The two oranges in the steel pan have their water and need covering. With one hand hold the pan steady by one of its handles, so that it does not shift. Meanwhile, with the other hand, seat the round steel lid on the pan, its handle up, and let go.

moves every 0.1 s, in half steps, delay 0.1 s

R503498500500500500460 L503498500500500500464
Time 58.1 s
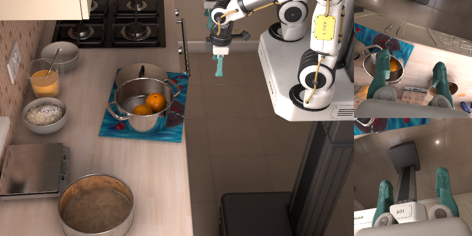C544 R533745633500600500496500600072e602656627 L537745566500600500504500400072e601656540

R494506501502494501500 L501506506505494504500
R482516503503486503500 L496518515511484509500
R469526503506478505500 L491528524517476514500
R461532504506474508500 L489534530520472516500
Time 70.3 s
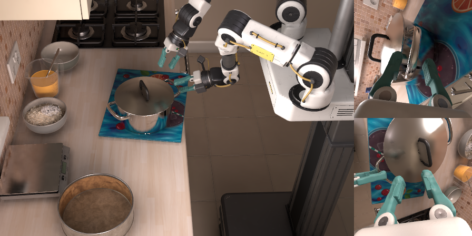C544 R496766595461590484416457465028e568666630 L506797605406534502534592520034e548709569

L582470497
L574472498
L548482498
hold
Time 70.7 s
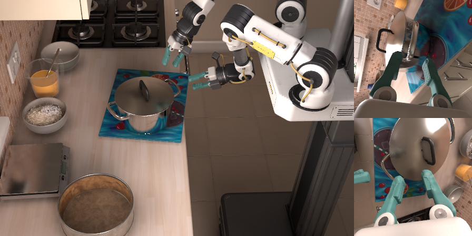C544 R498765596461591484416458465028e569665630 L520792604406535503534592520034e550705571

hold
hold
L501498498
hold
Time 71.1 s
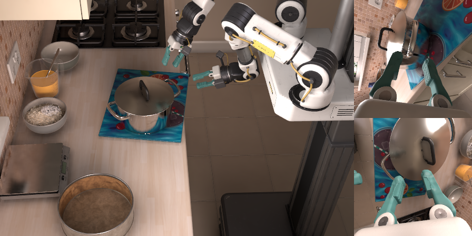C544 R498765596461591484416458465028e569665631 L522791604406534502534592520034e551704571

hold
hold
hold
hold
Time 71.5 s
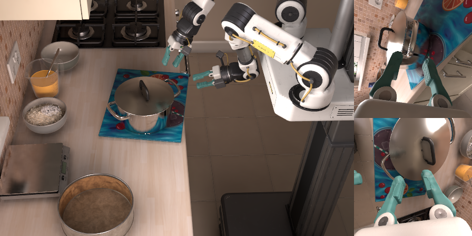C544 R498765596461591484416458465028e569665630 L522791604406534502534592520034e551704571

hold
hold
hold
hold
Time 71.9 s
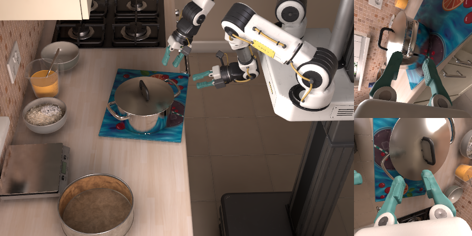C544 R498765596461591484416458465028e569665630 L522791604406534502534592520034e551704571

done
